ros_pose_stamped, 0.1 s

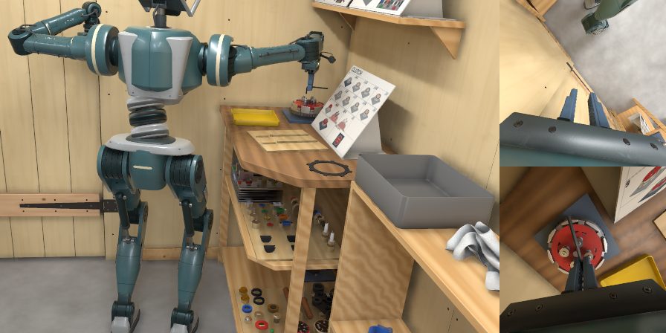R 470 -547 982, 0 0 -100, -99 16 0, 4. L 300 360 1036, 0 0 -100, -82 58 0, 22. Base. Camera -1669 -475 1388, 93 7 -35, 10 -99 7
right_pose: {position: {x: 0.4698, y: -0.5466, z: 0.9817}, orientation: {x: 0.647, y: -0.763, z: 0.002, w: 0.001}}
right_gripper: {position: 0.0040}
left_pose: {position: {x: 0.3002, y: 0.3598, z: 1.0357}, orientation: {x: 0.461, y: -0.888, z: -0.002, w: 0.002}}
left_gripper: {position: 0.0216}
base: {forward: 0.0000, left: 0.0000, turn_left: 0.000}

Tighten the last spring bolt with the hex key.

right_pose: {position: {x: 0.4656, y: -0.5463, z: 0.9817}, orientation: {x: 0.766, y: -0.642, z: 0.003, w: 0.000}}
right_gripper: {position: 0.0005}
left_pose: {position: {x: 0.3001, y: 0.3598, z: 1.0357}, orientation: {x: 0.461, y: -0.888, z: -0.002, w: 0.002}}
